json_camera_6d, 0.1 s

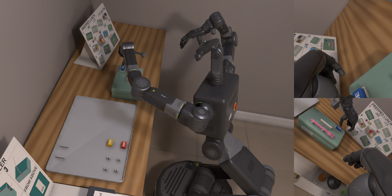R 265 -296 2089, -12 77 63, -99 -16 1, 96, tips 15 -12 123, 21 106 124, 4 106 125, -13 107 122, -28 104 102. L -141 -230 2179, -31 62 72, -13 73 -68, 27, tips 15 -18 125, 15 -76 125, 6 -44 74, -10 -40 66, -22 -39 59. Base. Camera 1321, 12 -77 -62
{"right": {"position": [0.265, -0.296, 2.089], "rotation": [-0.110, 0.617, -0.779, -0.987, -0.163, 0.010], "gripper": 0.096, "thumb": [0.015, -0.012, 0.123], "index": [0.021, 0.106, 0.124], "middle": [0.004, 0.106, 0.125], "ring": [-0.013, 0.107, 0.122], "little": [-0.028, 0.104, 0.102]}, "left": {"position": [-0.141, -0.230, 2.179], "rotation": [0.941, 0.305, 0.146, -0.130, 0.726, -0.676], "gripper": 0.027, "thumb": [0.015, -0.018, 0.125], "index": [0.015, -0.076, 0.125], "middle": [0.006, -0.044, 0.074], "ring": [-0.010, -0.040, 0.066], "little": [-0.022, -0.039, 0.059]}, "base": [0.000, 0.000, 0.000]}

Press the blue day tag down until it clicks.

{"right": {"position": [0.265, -0.296, 2.089], "rotation": [-0.110, 0.617, -0.780, -0.987, -0.163, 0.010], "gripper": 0.096, "thumb": [0.015, -0.012, 0.123], "index": [0.021, 0.106, 0.124], "middle": [0.004, 0.106, 0.125], "ring": [-0.013, 0.107, 0.122], "little": [-0.028, 0.104, 0.102]}, "left": {"position": [-0.140, -0.232, 2.180], "rotation": [0.943, 0.299, 0.143, -0.133, 0.737, -0.663], "gripper": 0.027, "thumb": [0.015, -0.017, 0.125], "index": [0.015, -0.075, 0.125], "middle": [0.006, -0.044, 0.074], "ring": [-0.010, -0.040, 0.065], "little": [-0.022, -0.039, 0.059]}, "base": [0.000, 0.000, 0.000]}
